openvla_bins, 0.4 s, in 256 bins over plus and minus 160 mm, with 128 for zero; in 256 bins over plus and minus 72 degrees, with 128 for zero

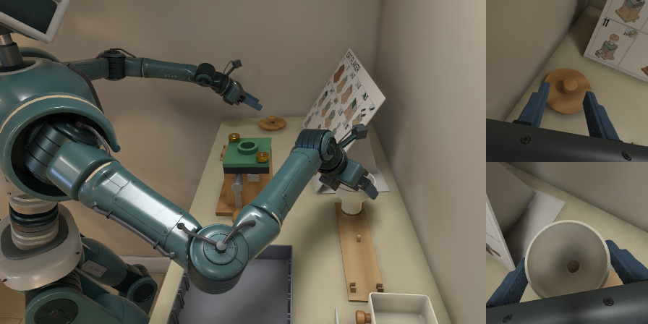R 256 52 885, 56 40 73, 63 37 -69, 96. L 48 -204 1340, 82 39 41, 17 51 -84, 46. Base. Camera 618, -8 -85 -52

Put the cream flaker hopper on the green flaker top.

128 127 127 128 128 128 212 128 128 128 128 128 128 106 128 128 128
